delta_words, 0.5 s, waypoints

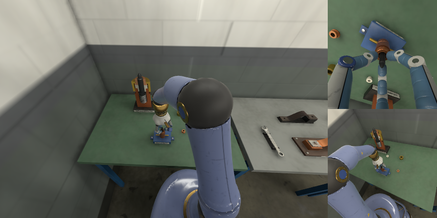R -10 612 413, 2 100 2, -100 2 4, 20, tips 0 -18 147, 15 8 146, -16 9 146. Base. Camera 724, 0 73 68, 100 0 0

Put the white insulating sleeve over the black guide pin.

R left 2 up 43 away 16 cw 7 open 21t500490500i509505500m491505500
